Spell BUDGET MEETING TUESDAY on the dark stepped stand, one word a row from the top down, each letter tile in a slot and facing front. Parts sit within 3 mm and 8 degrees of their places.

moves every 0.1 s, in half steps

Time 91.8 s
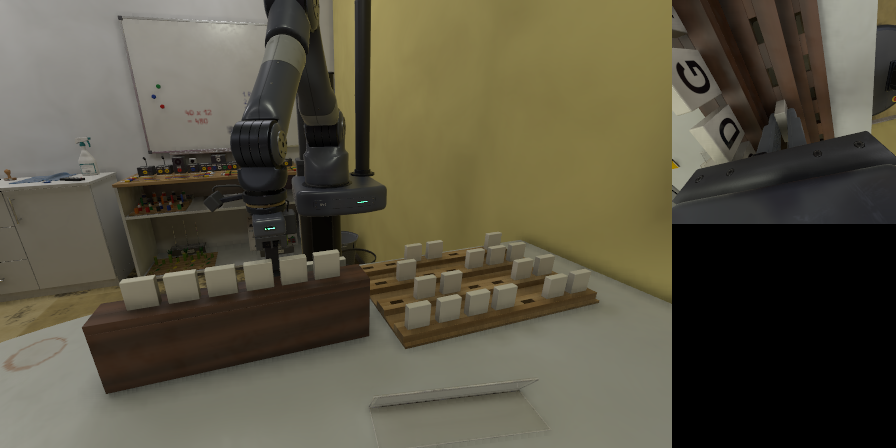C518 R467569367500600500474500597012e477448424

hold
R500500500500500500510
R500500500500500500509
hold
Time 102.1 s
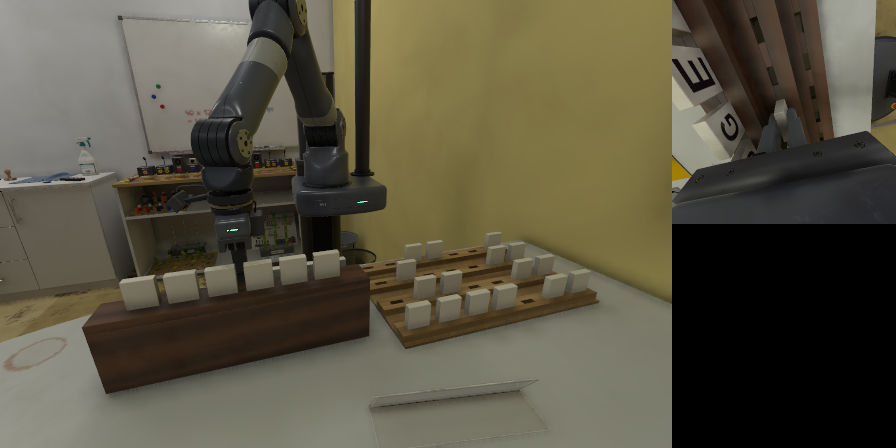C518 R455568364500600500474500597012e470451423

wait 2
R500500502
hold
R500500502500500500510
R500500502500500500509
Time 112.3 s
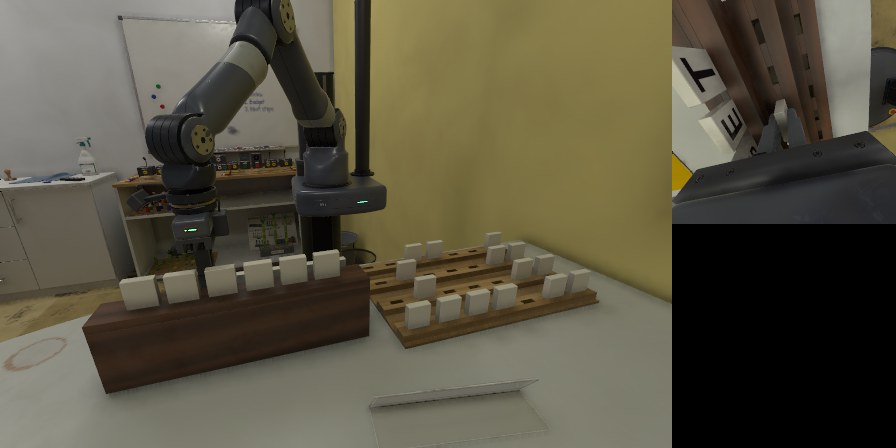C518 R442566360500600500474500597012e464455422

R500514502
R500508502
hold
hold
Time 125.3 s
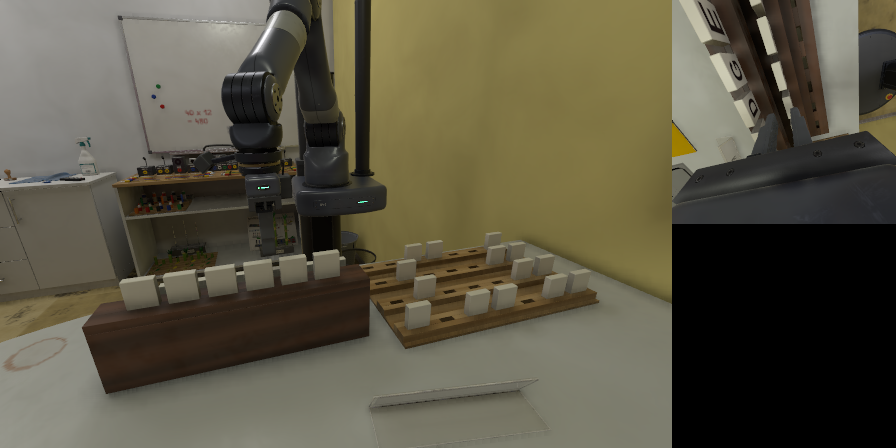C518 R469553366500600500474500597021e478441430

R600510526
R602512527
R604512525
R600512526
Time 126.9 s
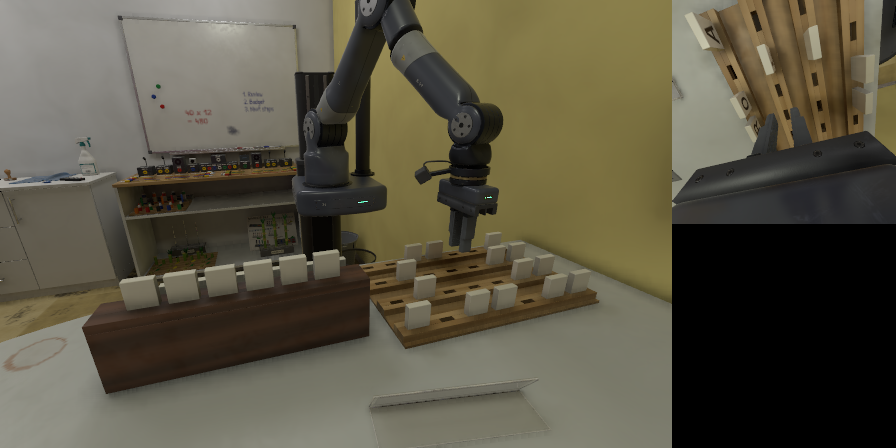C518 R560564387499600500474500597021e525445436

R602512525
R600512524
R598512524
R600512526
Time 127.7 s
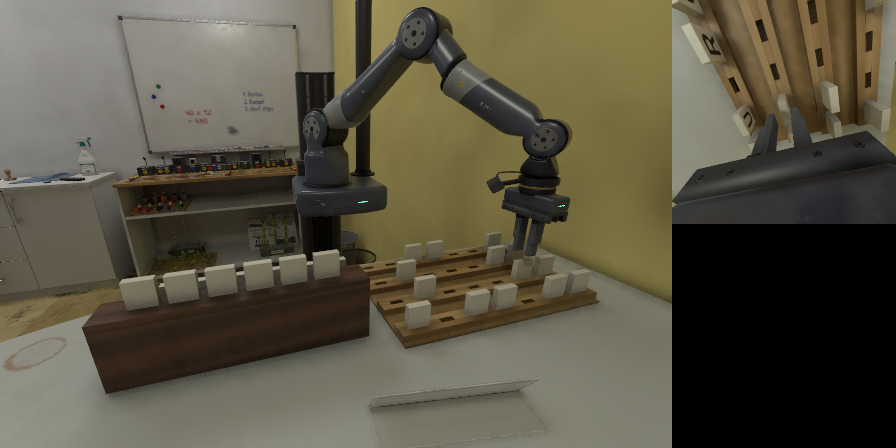C518 R597572395499600500474500597021e547460439

R506510504
hold
R498500500
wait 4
R496498500
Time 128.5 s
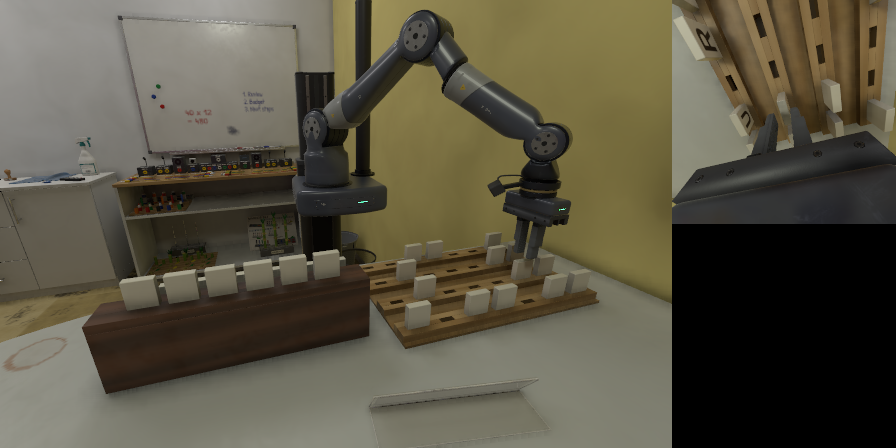C518 R597573395500600500474500597021e547461439

hold
hold
hold
R496518504
R496538506
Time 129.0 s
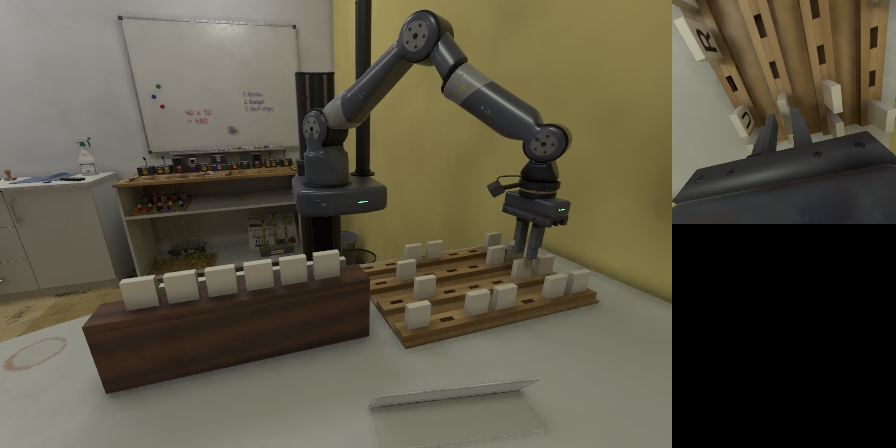C518 R597575395500600500474500597021e548462439

R498544504
R500536500
R498520500
hold
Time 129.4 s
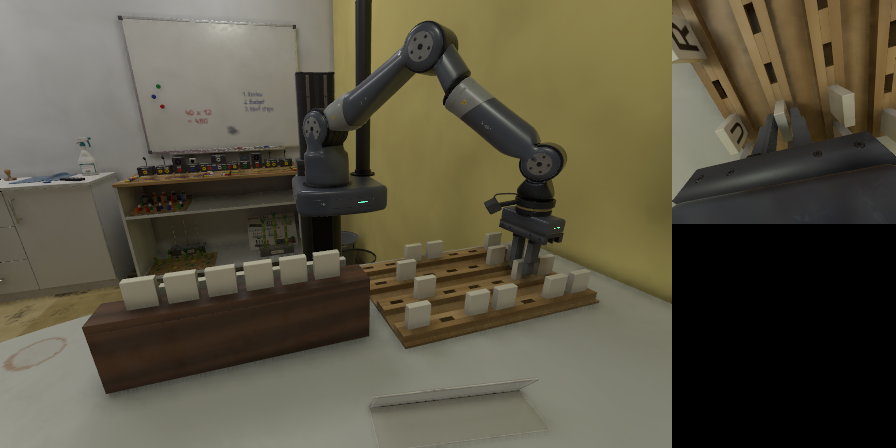C518 R597583396500600500474500597021e550467437

hold
R498496502500500500479
hold
hold
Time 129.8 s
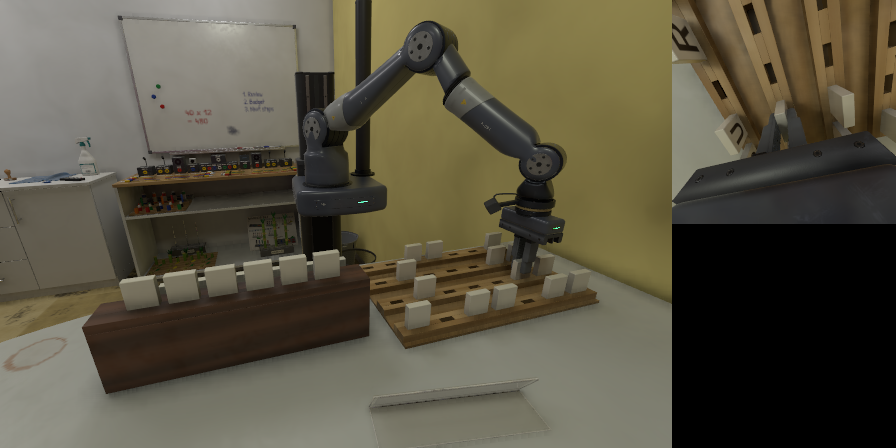C518 R597582396500600500474500597013e550467437

hold
R498494500
R498474500
R496448500
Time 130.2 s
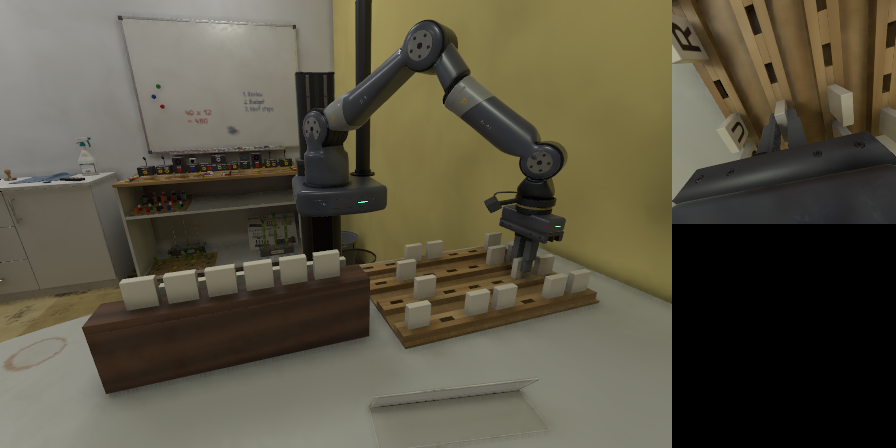C518 R597580395500600500474500597012e549466438

R482420499
R466406494
R439416488
R419432481500500500500
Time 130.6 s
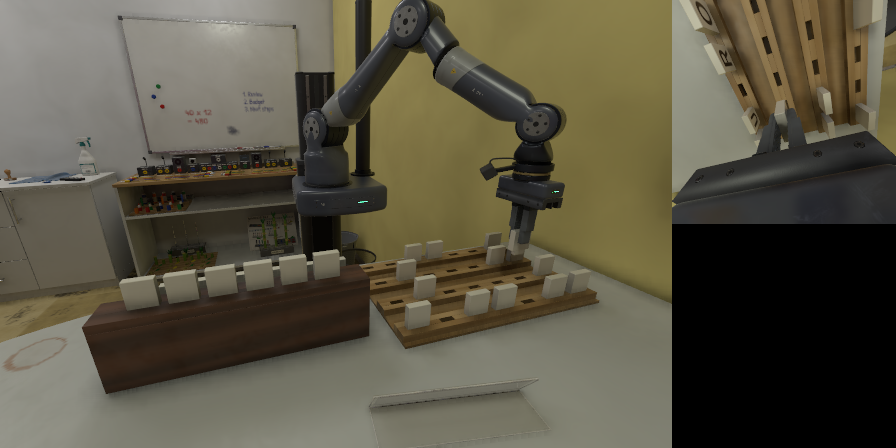C518 R589563394500600500474500597012e541453441

R402448478
R398464479
R392476477
R392486475
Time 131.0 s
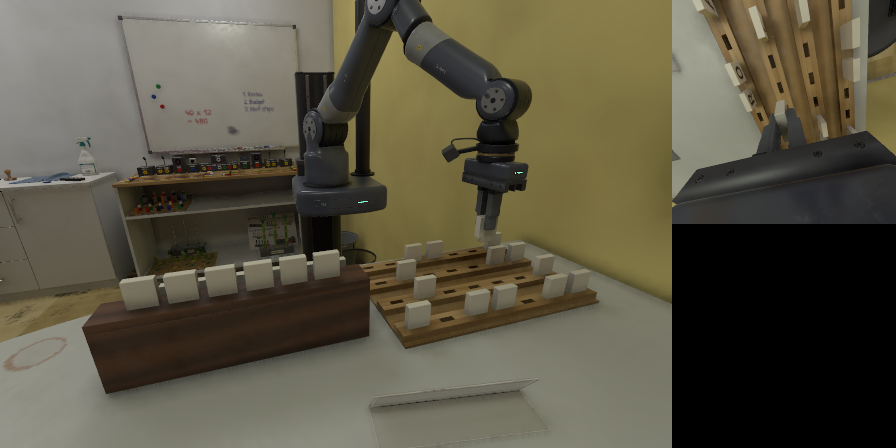C518 R567554389500600500474500597012e527442441

R390490475
R390492475
R392492475
R390492475
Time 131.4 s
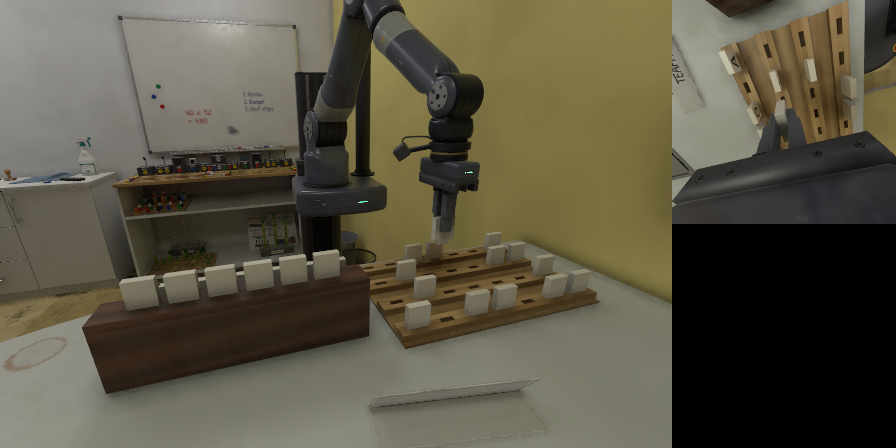C518 R543553383500600500474500597012e515438439

R390492477
R390494477
R392494475
R392494475
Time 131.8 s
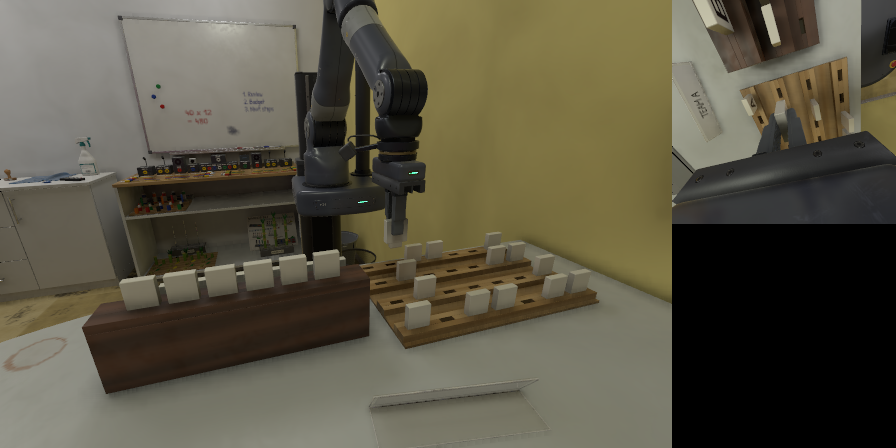C518 R519551377500600500474500597012e503436438

R392492475
R392492475
R392494477
R390494475500500500500
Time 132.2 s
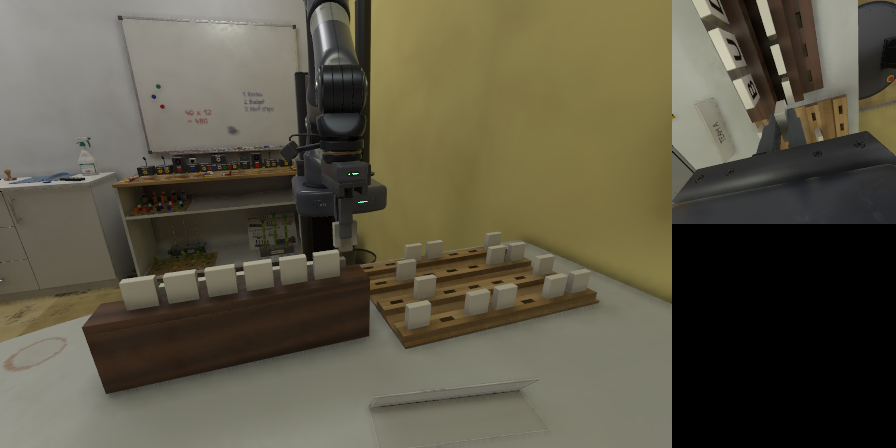C518 R496550372500600500474500597012e492436436

R392492475
R392492475
R392494477
R392494475
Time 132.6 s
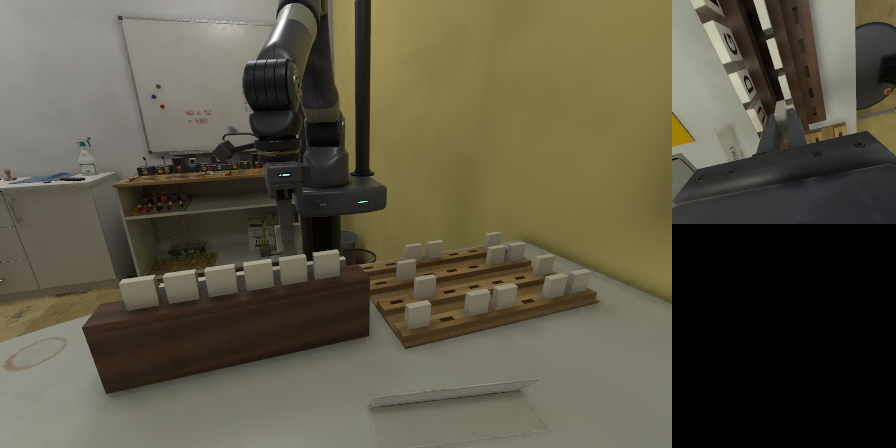C518 R472549366500600500474500597012e481439433

R392494475
R390494475
R392494475
R392492475
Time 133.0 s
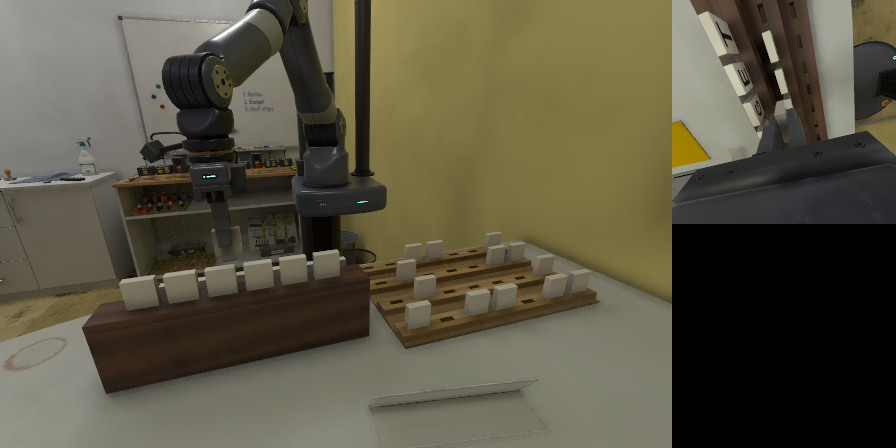C518 R448548360500600500474500597012e469445429

R392494475
R392494475
R400500478
R408508480
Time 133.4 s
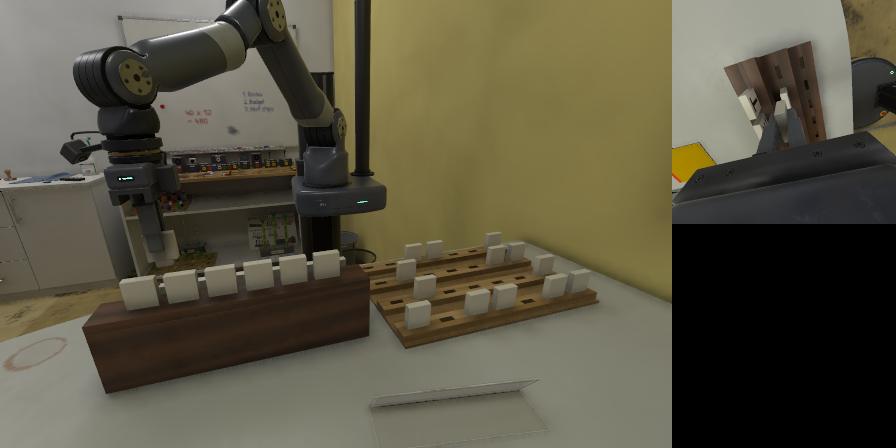C518 R425547355500600500474500597012e457454425

R437518486
R467522492
R488518499
R498510500
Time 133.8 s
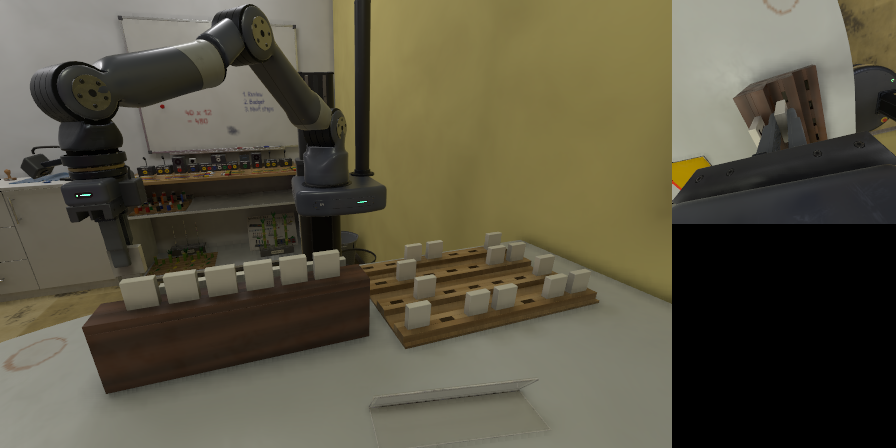C518 R415551353500600500474500597012e452462422

R500504502
hold
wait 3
R502498502
R504498502
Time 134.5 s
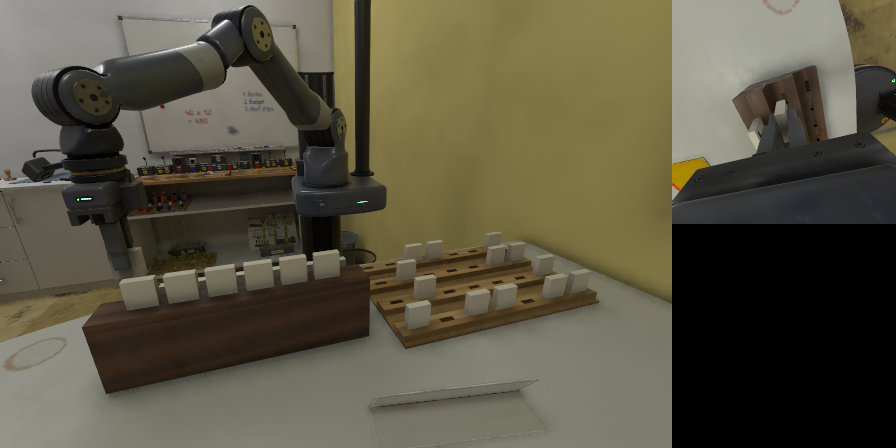C518 R415552353500600500474500597012e452462422

hold
hold
hold
R500522504
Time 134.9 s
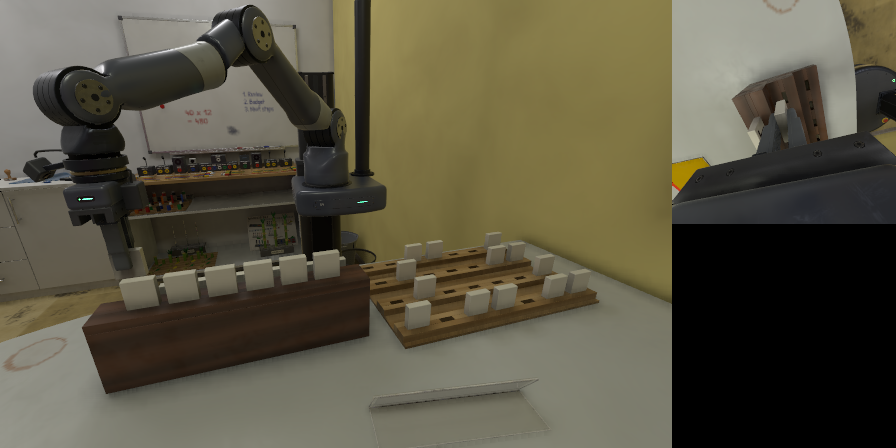C518 R415553353500600500474500597012e452462422

R500546506
R500556504
R500552502
R500538502
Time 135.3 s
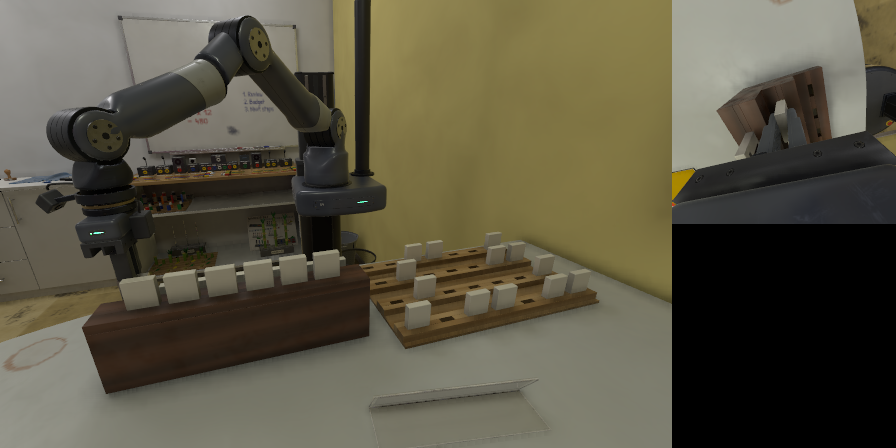C518 R415565353500600500474500597012e451467420

R500526502
R500518502
R502516502
R502508502
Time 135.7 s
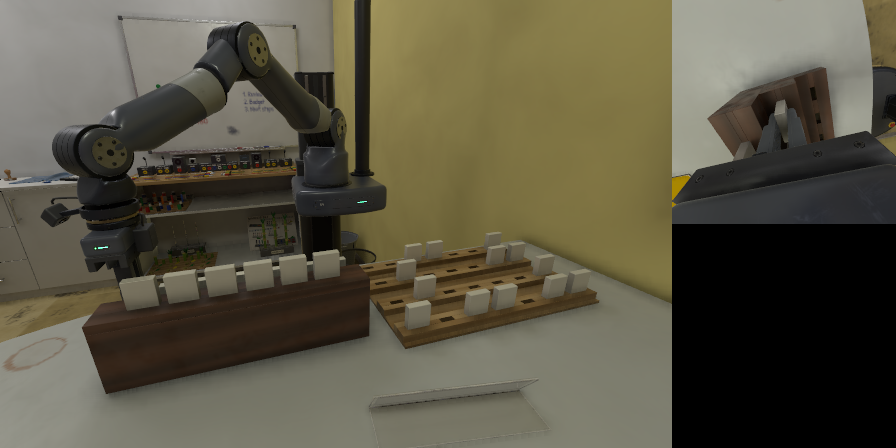C518 R415569353500600500474500597012e450470419

hold
hold
R502498502500500498510
R502498502500500498509
R500498502
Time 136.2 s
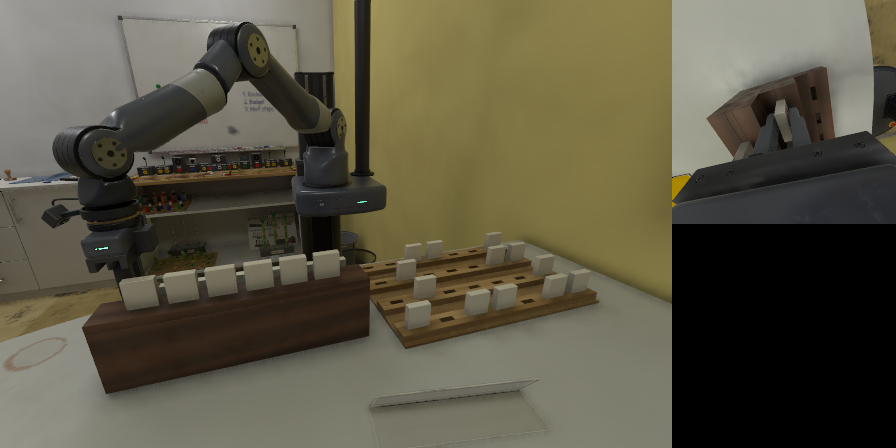C518 R415569353500600500474500597021e450470419

hold
R500486502
R500464502
R508440505
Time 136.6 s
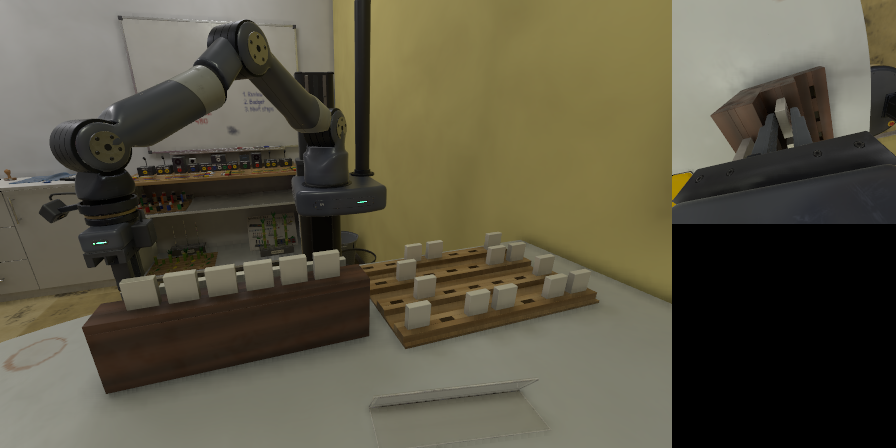C518 R415565353500600500474500597021e450468420

R525424510
R551428519
R578448529
R592474534
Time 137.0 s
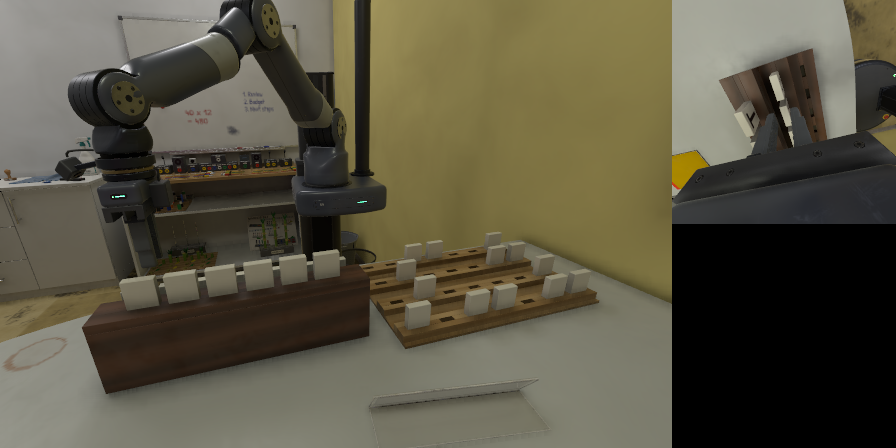C518 R426552357500600500474500597021e457454425

R599492538
R601502538500500500500
R601506538
R601510538
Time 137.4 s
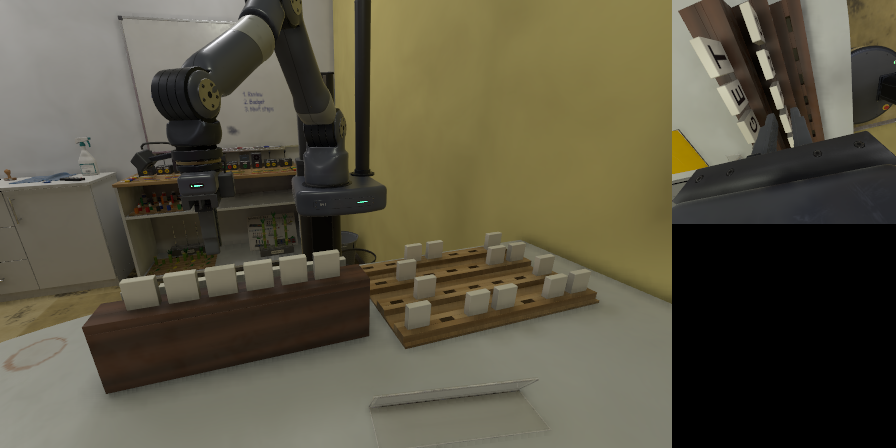C518 R447552364500600500474500597021e469444430

R601512538
R601510538
R599510536
R599510536
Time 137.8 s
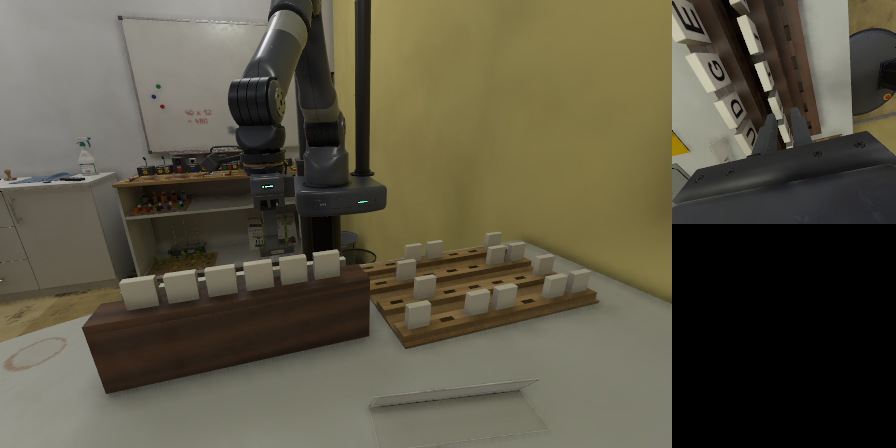C518 R470554372500600500474500597021e479438434

R601510538
R599510538
R597510536
R599510536
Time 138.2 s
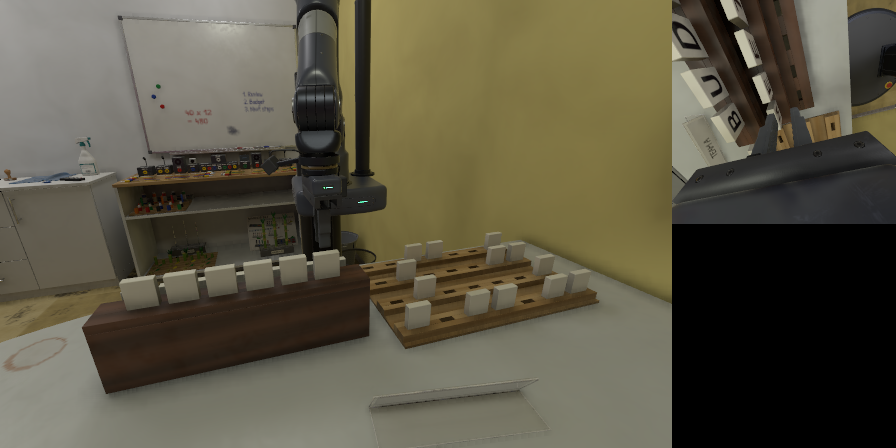C518 R492557380500600500474500597021e490435436

R601512536
R601512538
R597510536
R599510536500500500500
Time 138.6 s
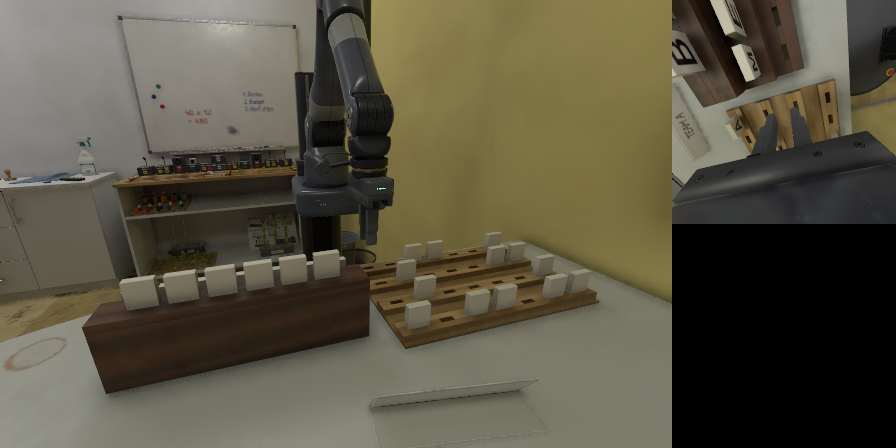C518 R514560387500600500474500597021e502435439

R599510536
R597510536
R599512536
R599512536
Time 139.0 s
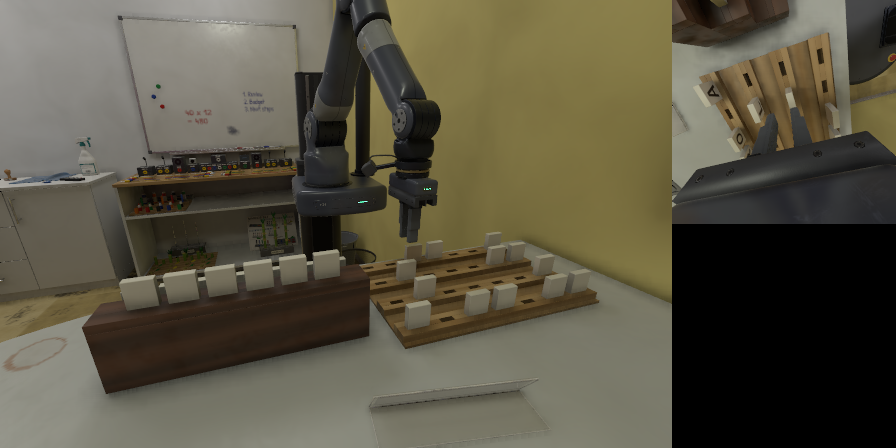C518 R536562395499600500474500597021e514436441

R601510536
R599510536
R597512536
R599510536
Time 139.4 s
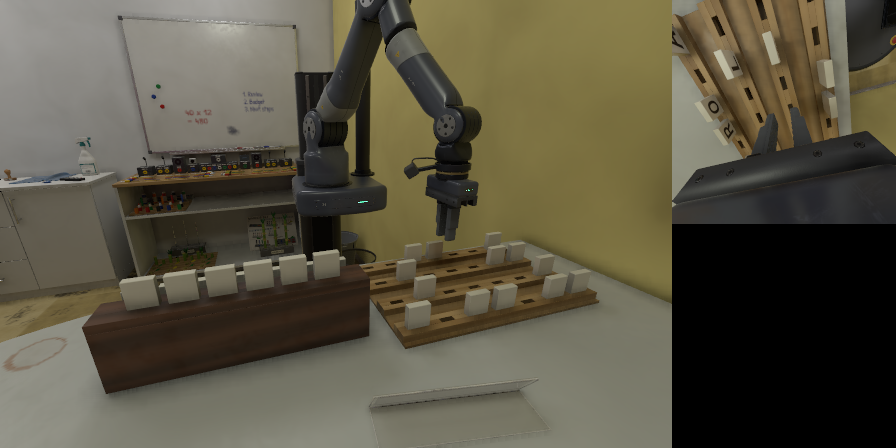C518 R559565403500600500474500597021e526440444

R597510536
R599512536
R596512534
R586514530
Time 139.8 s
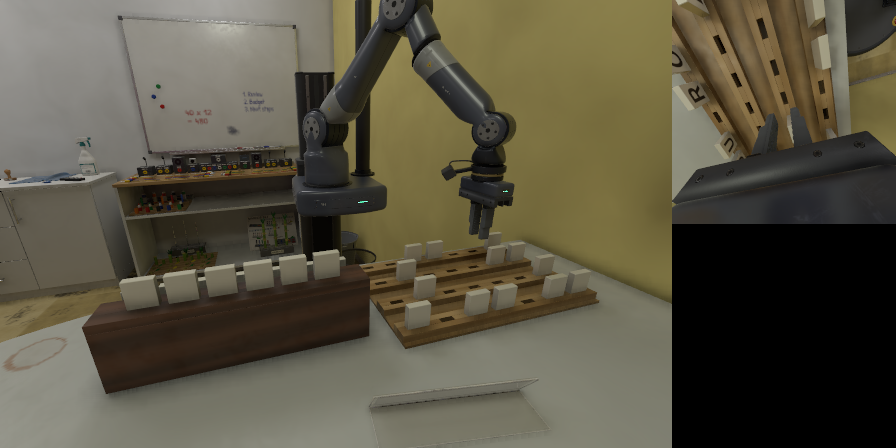C518 R581568411500600500474500597021e539445448

R568518526
R545520517
R523518509
R506512504
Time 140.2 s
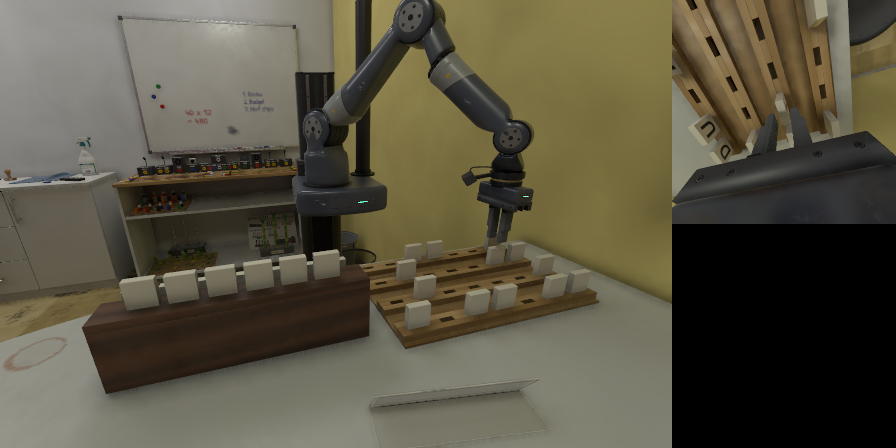C518 R592572414500600500474500597021e546451449

R500504500
R498500500
hold
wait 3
R496498500
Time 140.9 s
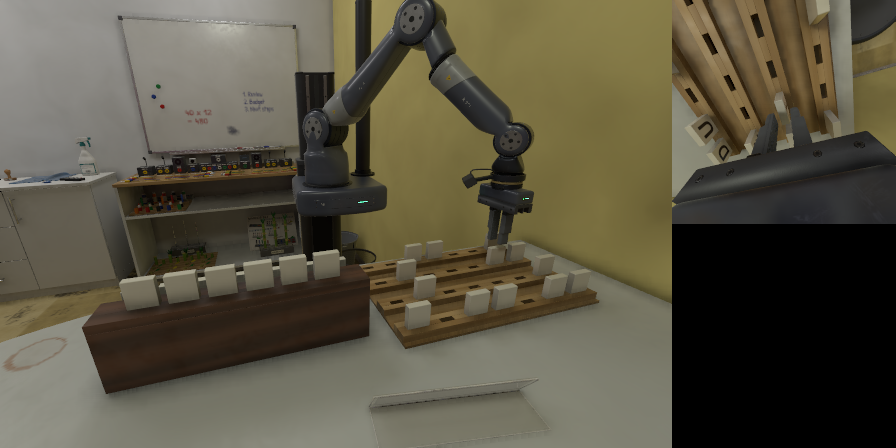C518 R592573414500600500474500597021e546451448

hold
hold
hold
R498520498
R498540496
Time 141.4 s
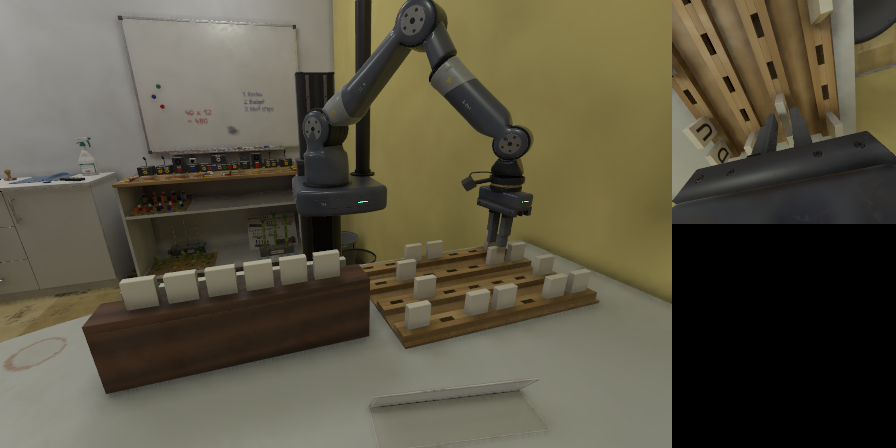C518 R592576414500600500474500597021e547452448

R498546498
R498536500
R498520502
hold
